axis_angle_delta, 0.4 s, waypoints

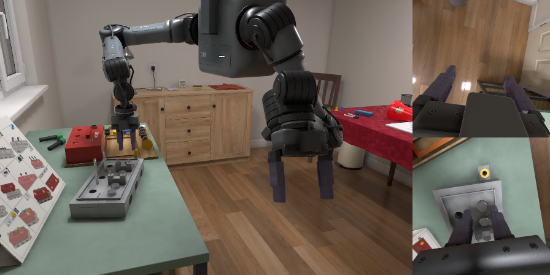R 377 -140 118, 1 0 -100, -91 41 -1, 36. L 221 596 228, 16 41 -90, 98 -19 9, 94. Base. Camera 634 980 511, -45 -84 -31, -88 47 1

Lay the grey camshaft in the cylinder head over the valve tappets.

right position: -6.3 -13.3 0.3; rotation: 0.01 0.05 1.00 4.6; gripper: 3.9
left position: 0.0 -0.1 0.0
